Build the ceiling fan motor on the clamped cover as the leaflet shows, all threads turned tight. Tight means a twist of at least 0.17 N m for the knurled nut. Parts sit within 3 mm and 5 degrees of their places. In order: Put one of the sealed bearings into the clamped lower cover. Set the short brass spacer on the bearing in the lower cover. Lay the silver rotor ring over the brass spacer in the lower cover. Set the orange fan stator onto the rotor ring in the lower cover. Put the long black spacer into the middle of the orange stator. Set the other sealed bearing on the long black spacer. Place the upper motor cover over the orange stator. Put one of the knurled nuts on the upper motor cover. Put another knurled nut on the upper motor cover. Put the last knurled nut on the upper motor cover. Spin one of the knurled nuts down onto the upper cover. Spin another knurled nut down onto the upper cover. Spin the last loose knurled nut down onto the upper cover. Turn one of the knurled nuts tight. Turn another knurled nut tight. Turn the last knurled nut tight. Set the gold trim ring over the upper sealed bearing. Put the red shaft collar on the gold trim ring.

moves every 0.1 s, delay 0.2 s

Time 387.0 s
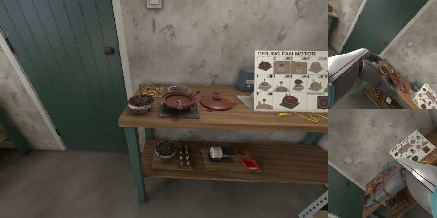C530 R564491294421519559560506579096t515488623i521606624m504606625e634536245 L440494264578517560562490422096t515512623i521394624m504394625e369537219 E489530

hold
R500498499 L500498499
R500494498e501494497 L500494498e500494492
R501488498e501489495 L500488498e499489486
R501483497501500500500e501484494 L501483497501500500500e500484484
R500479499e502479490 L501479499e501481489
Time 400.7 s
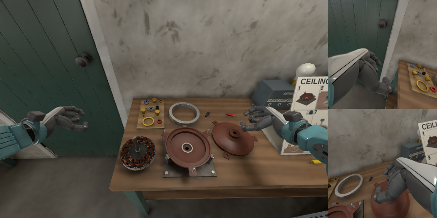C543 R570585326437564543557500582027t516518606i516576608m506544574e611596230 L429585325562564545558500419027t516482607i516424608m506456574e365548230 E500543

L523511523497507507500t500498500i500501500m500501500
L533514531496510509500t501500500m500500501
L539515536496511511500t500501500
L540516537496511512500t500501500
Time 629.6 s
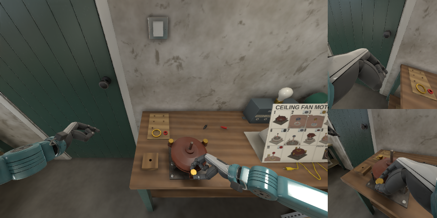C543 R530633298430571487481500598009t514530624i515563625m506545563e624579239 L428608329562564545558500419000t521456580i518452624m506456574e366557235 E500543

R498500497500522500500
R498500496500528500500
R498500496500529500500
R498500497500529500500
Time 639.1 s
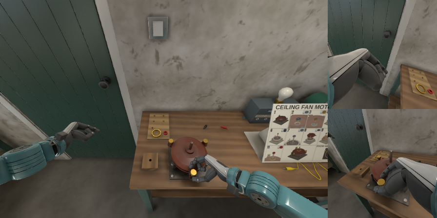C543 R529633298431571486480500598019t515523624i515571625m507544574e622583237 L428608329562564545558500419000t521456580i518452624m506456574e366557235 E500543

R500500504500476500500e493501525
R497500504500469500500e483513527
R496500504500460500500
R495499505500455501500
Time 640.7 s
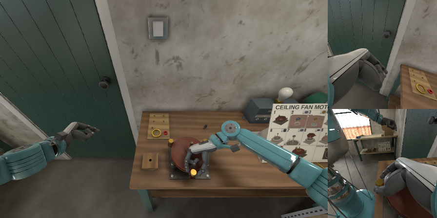C543 R529633299477571433406500533016t515525624i515568626m507544574e604588268 L427608329562564545558500419000t521456580i518452624m506456574e366557235 E500543

R500501500500502500500t500501500i500494500
R502500499500515500500t501506498i501494498
R504501498500528500500t502519494i503483494m500500497
R505501496500535500500t503531488i505473487
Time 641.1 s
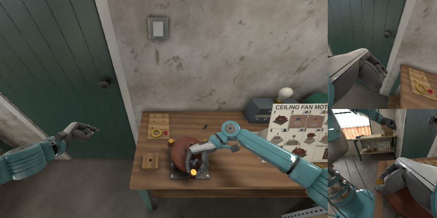C543 R529633299475571434407500536012t515526625i515563626m507544574e607587266 L427608329562564545558500419000t521456580i518452624m506456574e366557235 E500543

R504501496500536500500t504533486i506469485m500500497e532485461
R503501496500536500500i505468485m500500497
R503501496500535500500t505532487i505468484m500500497
R501500496500531500500m500500497
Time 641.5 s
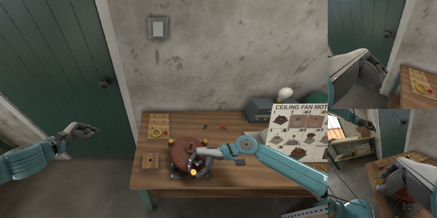C543 R530634299447571454435501576008t514530624i516562625m507544571e620582250 L427608329562564545558500419000t521456580i518452624m506456574e366557235 E500543

R499500496500526501500m500500497e503507468
R499500496501522501500e493521460
R500500498501515500500m500500497e492518470
R500500499500507500500
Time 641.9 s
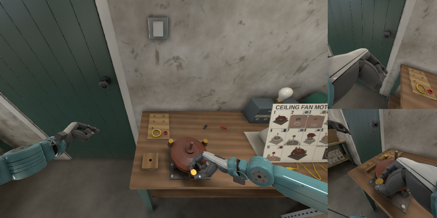C543 R530633298433571477468501595008t514530624i516562625m507544568e623580241 L427608329562564545558500419000t521456580i518452624m506456574e366557235 E500543

Rm500500497
hold
R499500500
R498500499500505500500t507531487m500501499
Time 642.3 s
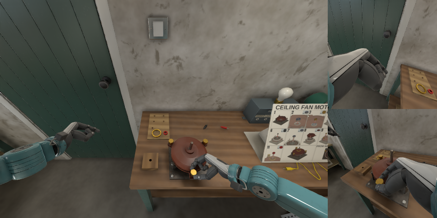C543 R530633298430571486481500598008t514530624i516563625m507544565e622585233 L427608329562564545558500419000t521456580i518452624m506456574e366557235 E500543

R498500497500515500500
R498500496500524500500
R498500496500529500500
R498500496500530500500
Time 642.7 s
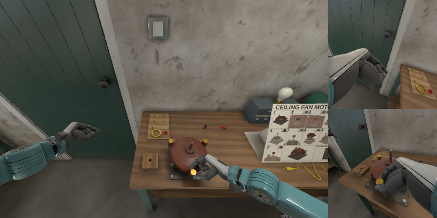C543 R530633298429571496494500600009t514530624i516563625m507545563e615592222 L427608329562564545558500419000t521456580i518452624m506456574e366557235 E500543

R498500496500529500500
R498500497500524500500
R499500498500514500500
hold
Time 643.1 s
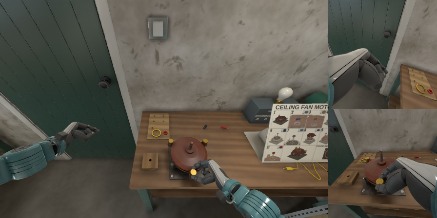C543 R530633298433571524534500594009t513530624i516563625m507545563e590604199 L427608329562564545558500419000t521456580i518452624m506456574e366557235 E500543

hold
hold
Rt506525491i504474489
Rt502510498i501489497
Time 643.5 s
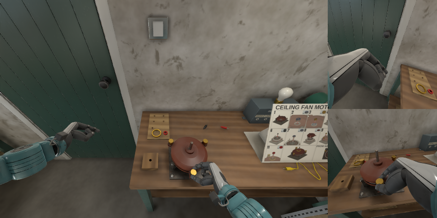C543 R530634298435570529541500591009t514530624i516563625m507545563e587604197 L427608329562564545558500419000t521456580i518452624m506456574e366557235 E500543

R499499500t500499500i499500500
Rt499499500i498501500
Rt500498500i499501500
R499500500t501498500i500501500
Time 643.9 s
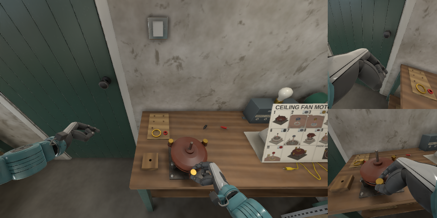C543 R530633298435570529541500591012t513528624i516565626m507545563e587605197 L427608329562564545558500419000t521456580i518452624m506456574e366557235 E500543

Rt501495500i500504499m500500501
Rt501495500i500506499m500498504
Rt501497500i500504499m500498507
Rm499498508
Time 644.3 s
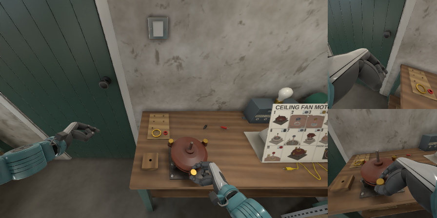C543 R530633298435570529541500591018t514524624i516569625m507545564e587605197 L428608329562564545558500419000t521456580i518452624m506456574e366557235 E500543

Ri499501500m499500506
Rm500501504
R500499500500498500500m500501502
R500499502500486500500
